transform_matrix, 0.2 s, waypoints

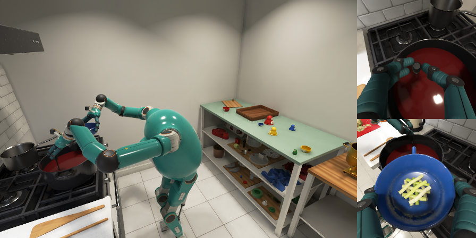R 497 -162 305, 49 59 -64, 76 -65 -1, 122, tips 0 -75 144, 12 66 147, -12 62 148. L 641 43 285, 66 -28 -70, -43 -90 -4, 18, tips 0 18 145, 12 -13 146, -12 -21 146. Base. Camera 273 997 795, -31 -86 -40, -93 36 -4
right matrix: 0.421 0.762 0.491 0.497 0.485 -0.647 0.589 -0.162 0.767 -0.009 -0.642 0.305; gripper: 0.122; thumb: 0.000 -0.075 0.144; index: 0.012 0.066 0.147; middle: -0.012 0.062 0.148
left matrix: 0.615 -0.435 0.658 0.641 -0.333 -0.899 -0.284 0.043 0.715 -0.045 -0.698 0.285; gripper: 0.018; thumb: 0.000 0.018 0.145; index: 0.012 -0.013 0.146; middle: -0.012 -0.021 0.146
base: 0.000 0.000 0.000

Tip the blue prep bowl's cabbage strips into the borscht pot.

right matrix: 0.425 0.753 0.502 0.515 0.482 -0.658 0.579 -0.118 0.767 -0.004 -0.642 0.298; gripper: 0.108; thumb: 0.000 -0.051 0.150; index: 0.012 0.036 0.150; middle: -0.012 0.032 0.149
left matrix: 0.615 -0.435 0.658 0.574 -0.332 -0.899 -0.284 0.113 0.715 -0.044 -0.697 0.337; gripper: 0.050; thumb: 0.000 0.034 0.146; index: 0.012 -0.033 0.147; middle: -0.012 -0.032 0.146
base: 0.000 0.001 0.001
